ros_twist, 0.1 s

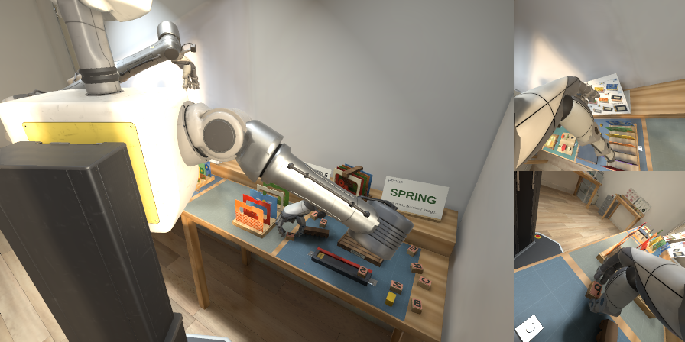R 351 -386 27, 0 4 -100, 16 99 4, 40, tips 14 22 134, 26 78 135, 7 78 135, -11 44 71. L 689 56 523, 0 0 -100, -100 0 0, 104, tips 9 10 133, 25 -112 135, 6 -113 135, -11 -113 131. Base. Camera -435 -365 701, 88 11 -45, 11 -99 -3

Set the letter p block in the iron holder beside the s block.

right_twist: {linear: {x: 0.003, y: 0.003, z: -0.011}, angular: {x: 0.00, y: 0.00, z: 0.00}}
right_gripper: {position: 0.033}
right_thumb: {thumb_x: 0.002, thumb_y: 0.014, thumb_z: 0.000}
right_index: {index_x: 0.000, index_y: -0.012, index_z: 0.000}
right_middle: {middle_x: 0.000, middle_y: -0.016, middle_z: 0.000}
right_ring: {ring_x: 0.000, ring_y: 0.000, ring_z: 0.000}
left_twist: {linear: {x: 0.000, y: 0.000, z: 0.000}, angular: {x: 0.00, y: 0.00, z: 0.00}}
left_gripper: {position: 0.104}
left_thumb: {thumb_x: 0.000, thumb_y: 0.000, thumb_z: 0.000}
left_index: {index_x: 0.000, index_y: 0.000, index_z: 0.000}
left_middle: {middle_x: 0.000, middle_y: 0.000, middle_z: 0.000}
left_ring: {ring_x: 0.000, ring_y: 0.000, ring_z: 0.000}
cmd_vel: {linear: {x: 0.000, y: 0.000}, angular: {z: 0.00}}
